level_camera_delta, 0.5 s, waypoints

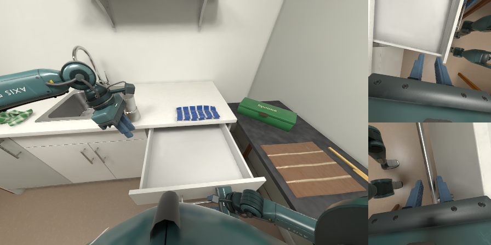R 121 632 174, -46 86 23, -9 -31 95, 30. L -192 309 306, 29 96 4, 10 1 -99, 24. Base. Head -6 41. Camera 1431, 0 66 75, 100 0 0

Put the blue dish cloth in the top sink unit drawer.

R507483497498500500499 L500500500
